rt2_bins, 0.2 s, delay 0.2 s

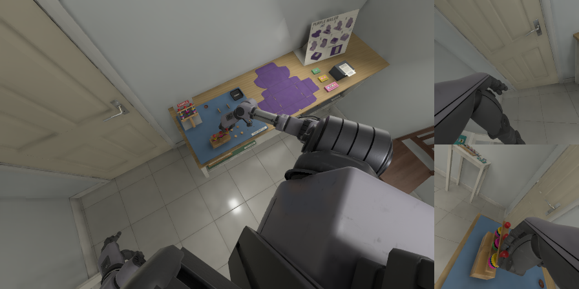R 335 -411 983, 0 0 -100, 71 71 0, 14, tips 15 32 125, 22 61 126, 5 61 126, -11 40 66, -27 38 59. L 390 290 1165, 0 0 -100, -100 0 0, 96, tips 15 12 123, 26 -105 124, 5 -106 125, -16 -106 122, -40 -102 103. Base. Camera 187 -45 1861, 16 -27 -95, -86 -51 0

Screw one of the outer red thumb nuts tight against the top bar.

0 128 128 128 128 128 82 255 127 126 130 128 129 129 128 129 129 128 128 127 128 128 127 128 128 128 128 128 128 0 128 128 128 128 128 128 128 128 128 128 128 128 128 128 128 128 128 128
